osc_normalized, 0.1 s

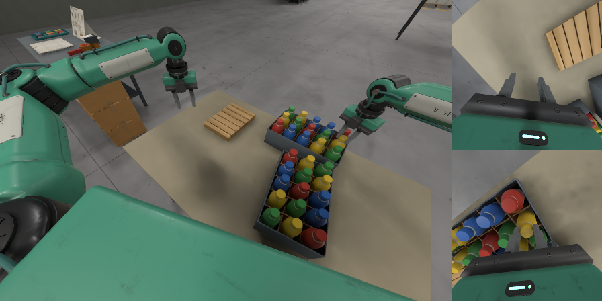R 669 -299 144, 0 0 -100, -69 -72 0, 28. L 578 340 227, 0 0 -100, 47 -88 0, 48. Base. Head 18 51. Camera 128 24 589, 59 19 -78, 31 -95 0

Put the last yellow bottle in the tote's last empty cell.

[0.001, -0.001, -0.017, 0.000, 0.000, 0.000, 1.00, 0.000, 0.000, 0.000, 0.000, 0.000, 0.000, 0.13, 0.000, 0.000, 0.000, 0.000, 0.000]
